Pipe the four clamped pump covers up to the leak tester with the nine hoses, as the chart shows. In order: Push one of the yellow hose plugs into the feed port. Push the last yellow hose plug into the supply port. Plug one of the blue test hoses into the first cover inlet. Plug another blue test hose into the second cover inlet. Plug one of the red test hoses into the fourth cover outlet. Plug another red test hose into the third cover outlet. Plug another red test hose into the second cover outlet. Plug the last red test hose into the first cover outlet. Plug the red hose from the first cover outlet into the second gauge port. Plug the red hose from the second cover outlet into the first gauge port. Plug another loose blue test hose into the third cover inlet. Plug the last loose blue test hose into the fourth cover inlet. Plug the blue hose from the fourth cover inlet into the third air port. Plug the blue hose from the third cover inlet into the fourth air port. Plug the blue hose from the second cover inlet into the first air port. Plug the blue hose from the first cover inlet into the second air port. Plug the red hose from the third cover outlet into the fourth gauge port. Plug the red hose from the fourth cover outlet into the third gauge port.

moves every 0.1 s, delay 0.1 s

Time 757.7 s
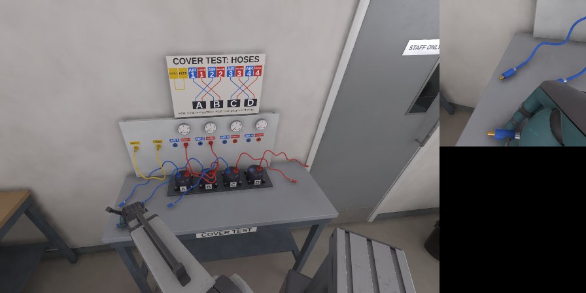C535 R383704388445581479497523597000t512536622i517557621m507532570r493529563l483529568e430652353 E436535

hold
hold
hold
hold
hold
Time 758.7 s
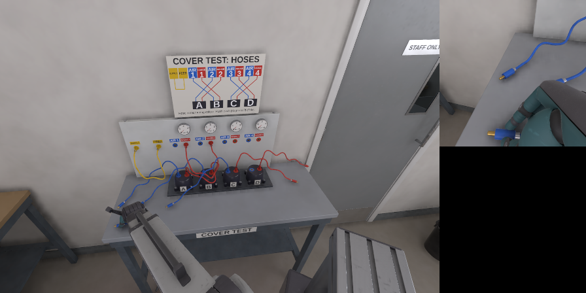C535 R383704388445581479497523597000t512536622i517557621m507532570r493529563l483529568e430652353 E436535

hold
hold
hold
hold
hold
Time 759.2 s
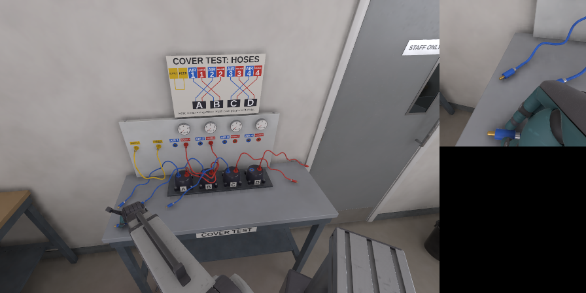C535 R383704388445581479497523597000t512536622i517557621m507532570r493529563l483529568e430652353 E436535

hold
R502492501499499500500
R505483503498499500500
R507477504497498500500
R507476504497498500500
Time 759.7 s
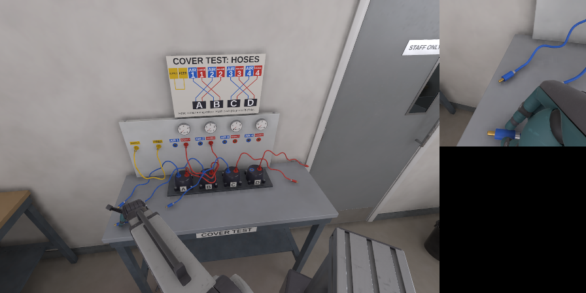C535 R383702388445580478496524597000t513536622i517557621m507532570r493529563l483529568e431649354 E436535

R507475504497498500500
R508475504497498500500
R510474505498498500500
R511473506498497500500
R513471506498497500500
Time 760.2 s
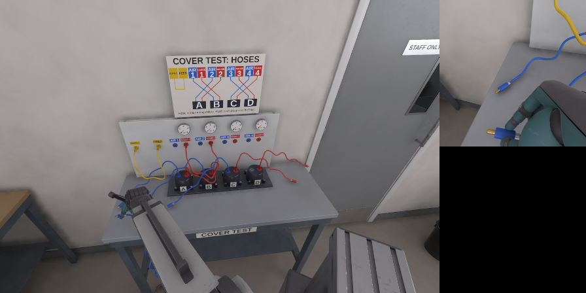C535 R388687390445579472493529596000t513536622i517557621m507532570r493529563l483529568e436638358 E436535

R515469506498497500500
R516469506498497500500
R516469507498497500500
R516470507498497500500
R516470507498497500500
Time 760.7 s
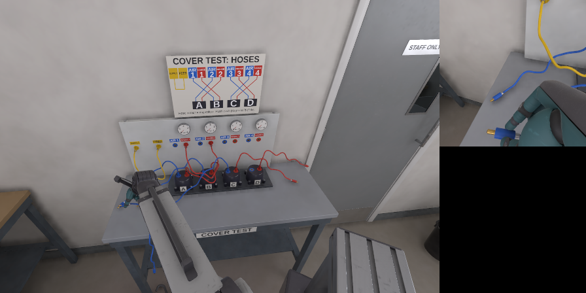C535 R396671393447578467488532594000t513536622i517557621m507532570r493529563l483529568e443624362 E436535

R516470506499496500500
R516469506499496500500
R517469506499497500500
R517470506500497500500
R517471505500497500500
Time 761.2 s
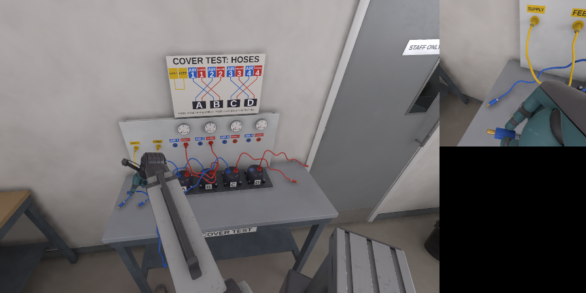C535 R405656395449577462482534593000t513536622i517557621m507532570r493529563l483529568e451611367 E436535

R518470504500497500500
R518470504
R518471504501498501500
R518471504501498501500
R519471504501498500500
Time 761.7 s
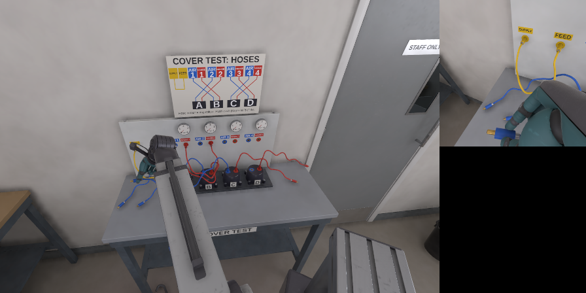C535 R416639398450577461478532592000t513536622i517557621m507532570r493529563l483529568e459599369 E436535

R518470504501497500500
R518470504501497500500
R518471504501498500500
R519472504501498500500
R519473504501498500500
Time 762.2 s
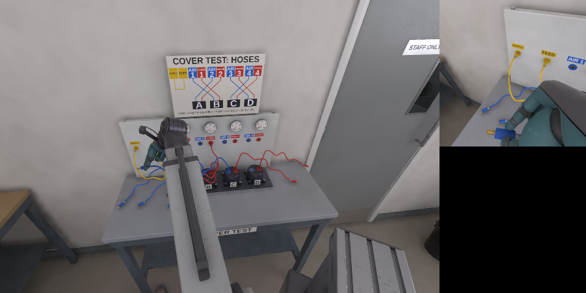C535 R426623399451578461474530592000t513536622i517557621m507532570r493529563l483529568e468586371 E436535

R518475504501498500500
R517478503501499500500
R516480503502499501500
R517481503502499501500
R517481503501499500500
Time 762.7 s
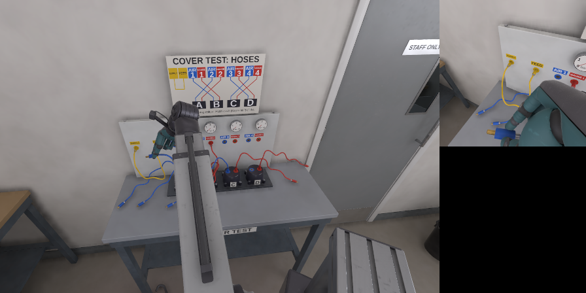C535 R437610401451579462472527592000t513536622i517557621m507532570r493529563l483529568e476576373 E436535

R517481503501499500500
R517481502502499500500
R517481502502499501500
R518481502502499501500
R518481503
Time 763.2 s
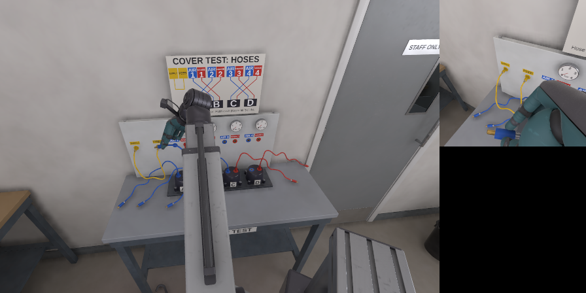C535 R446600402451579464470524592000t513536622i517557621m507532570r493529563l483529568e485568373 E436535

R517482503501499500500
R514484503501498500500
R512486502501499500500
R507492501
hold
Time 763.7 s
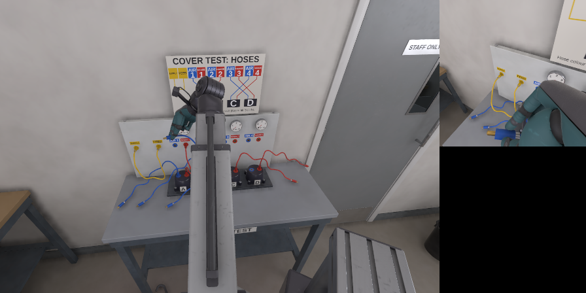C535 R455591403451580465468521592000t512536622i517557621m507532570r493529563l483529568e492560375 E436535

hold
hold
hold
hold
R498500500501500499500
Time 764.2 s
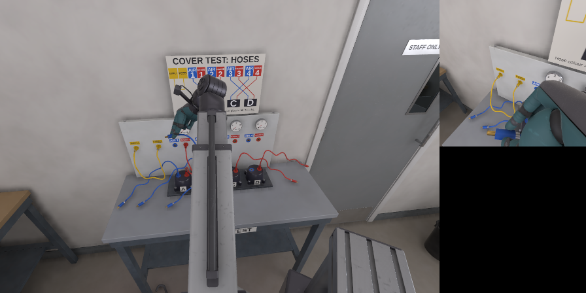C535 R456590403451580465468521592000t512536622i517557621m507532570r493529563l483529568e493560375 E436535

hold
hold
hold
hold
hold
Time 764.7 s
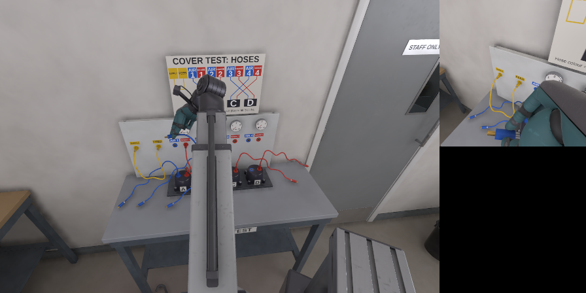C535 R456590403451580466468521593000t512536622i517557621m507532570r493529563l483529568e493560374 E436535

hold
hold
hold
hold
hold
